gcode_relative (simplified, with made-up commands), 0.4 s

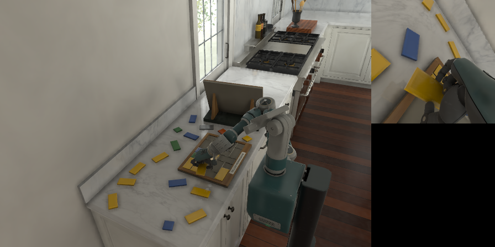R 453 -171 66, 5 -16 -99, 97 23 1, 26, tips 16 19 107, 16 75 107, 6 45 62, -10 42 56, -22 42 51. Base. Camera -98 814 1110, 45 -70 -55, -86 -51 -6

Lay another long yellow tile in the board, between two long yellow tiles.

G91 G1 X-31.4 Y-76.7 Z-6.0 A-2.9 B-0.5 C-9.7 S10.8
